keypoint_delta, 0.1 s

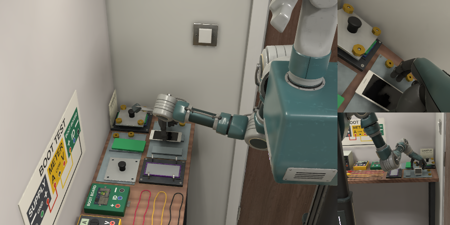R -12 1080 1258, 1 100 1, 13 -2 99, 66, tips 15 6 124, 24 87 126, 6 87 126, -10 40 65, -22 39 59. Base. Camera 1108, 0 62 79, 100 0 0

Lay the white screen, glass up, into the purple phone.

R501504500498501497499500506t500499500i500500500m500500500r500500499l500500499 B500500500
